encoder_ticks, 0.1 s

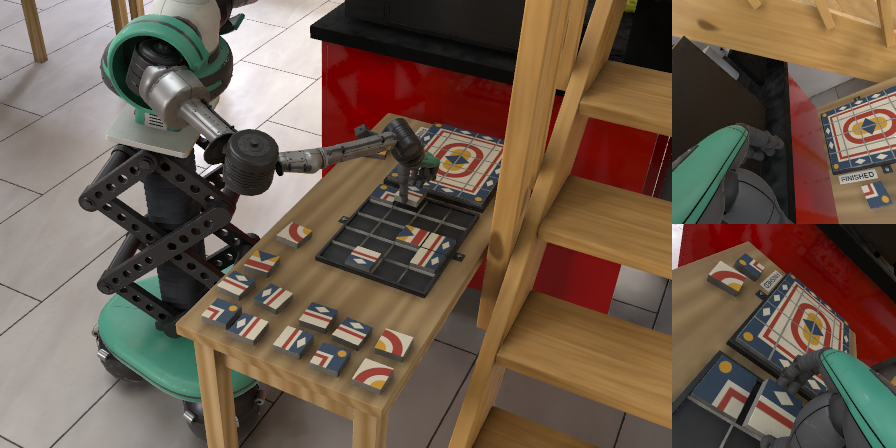R joints 77 40 -77 82 95 -55 -37, 571 -91 51, 0 0 -100, 34 94 0, 50, tips 15 13 124, 24 79 125, 6 79 125, -10 43 56, -22 42 51. L joints 85 61 -33 114 72 -107 39, 479 276 382, 0 0 -100, -100 0 0, 96, tips 15 12 123, 21 -106 124, 4 -106 125, -13 -107 122, -28 -104 102. Torso joints 211. Camera 625 -1619 1081, -12 79 -60, 99 15 1
2921,2502,1173,2980,3126,1427,1626,50,15,13,124,24,79,125,6,79,125,-10,43,56,-22,42,51,3011,2739,1672,3349,2871,832,2493,96,15,12,123,21,-106,124,4,-106,125,-13,-107,122,-28,-104,102,211

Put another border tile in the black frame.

2919,2490,1172,2974,3118,1431,1626,35,16,34,121,23,68,124,6,68,123,-10,43,56,-21,41,51,3011,2739,1672,3349,2872,833,2493,96,15,12,123,21,-106,124,4,-106,125,-13,-107,122,-28,-104,102,211
